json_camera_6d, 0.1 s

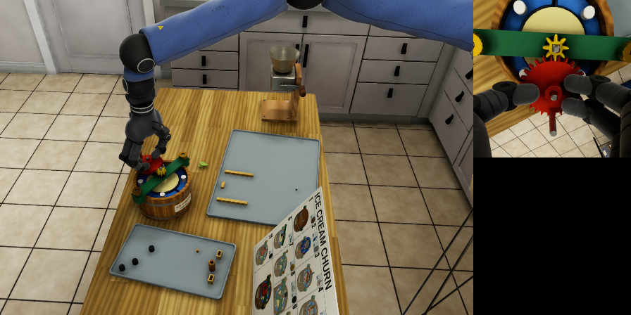R -255 13 1195, -4 76 64, -61 49 -62, 27, tips 0 -26 159, 15 23 160, -15 23 160. Base. Camera 947, 1 -74 -67
{"arm": {"position": [-0.255, 0.013, 1.195], "rotation": [0.794, 0.418, -0.442, -0.607, 0.491, -0.625], "gripper": 0.027, "thumb": [0.000, -0.026, 0.159], "index": [0.015, 0.023, 0.160], "middle": [-0.015, 0.023, 0.160]}, "base": [0.000, 0.000, 0.000]}

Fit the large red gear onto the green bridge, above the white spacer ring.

{"arm": {"position": [-0.255, 0.011, 1.193], "rotation": [0.794, 0.418, -0.442, -0.607, 0.491, -0.625], "gripper": 0.029, "thumb": [0.000, -0.029, 0.159], "index": [0.015, 0.023, 0.160], "middle": [-0.015, 0.023, 0.160]}, "base": [0.000, 0.000, 0.000]}
